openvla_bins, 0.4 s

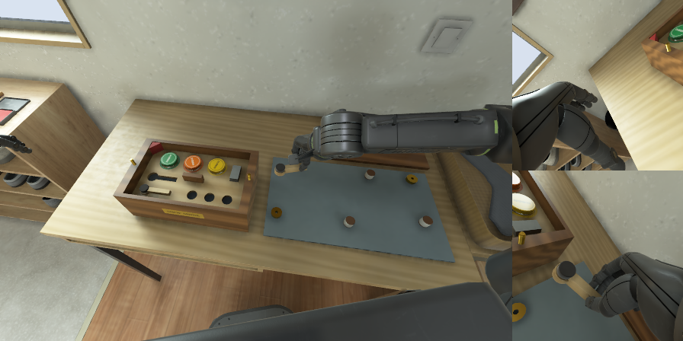R 112 -14 575, 1 64 77, -22 -75 63, 9, tips 13 30 104, 20 51 105, 5 51 105, -9 35 47, -18 35 43. L -540 -8 500, 0 58 81, -11 81 -58, 81, tips 13 10 103, 18 -89 104, 3 -90 105, -11 -90 102, -24 -88 86. Base. Head -9 54. Camera 1493, 0 -58 -81

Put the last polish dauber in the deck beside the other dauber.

53 122 122 128 139 142 0 127 128 128 128 127 128 128 128 128 128 128 128 128 128 128 128 128 128 128 128 128 255 128 128 128 128 128 128 128 128 128 128 128 128 128 128 128 128 128 128 128 128
